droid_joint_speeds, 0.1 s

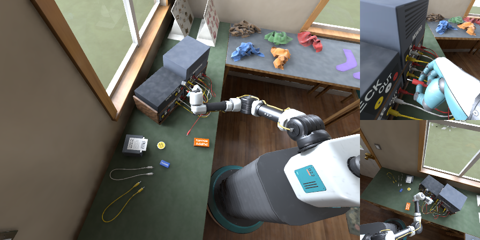R joints 6 52 87 5 -102 141, 351 -678 149, 30 -40 -87, -76 -65 3, 1, tips 17 35 106, 19 56 108, 6 45 63, -10 43 56, -22 42 51. Torso joints 345. Base. Camera 586 -6 1054, -12 -46 -88, -98 20 3

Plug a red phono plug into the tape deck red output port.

[0.10, -0.04, -0.10, 0.02, 0.01, -0.09, 1.00, -0.003, -0.030, 0.015, -0.004, 0.029, 0.019, 0.000, 0.000, 0.000, 0.000, 0.000, 0.000, 0.000, 0.000, 0.000, 0.000, 0.000, 0.000, 0.00]
